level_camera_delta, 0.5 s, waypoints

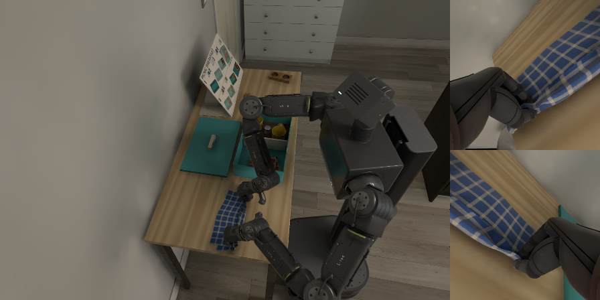R -4 1210 698, -2 100 1, -96 -2 28, 0, tips 13 24 104, 15 37 103, 3 37 105, -11 39 102, -23 41 92. L -58 1209 519, -3 100 1, 96 3 -29, 0, tips 13 -26 103, 19 -37 103, 4 -37 104, -11 -39 102, -23 -40 92. Base. Camera 1229, -6 77 63, 100 7 0

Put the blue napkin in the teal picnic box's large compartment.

R528498492500500500525t500496501i502522502m501521500r500520500l500518500 L527498492500500499525t500505501i499478502m499479501r500481500l500480500 B500500500
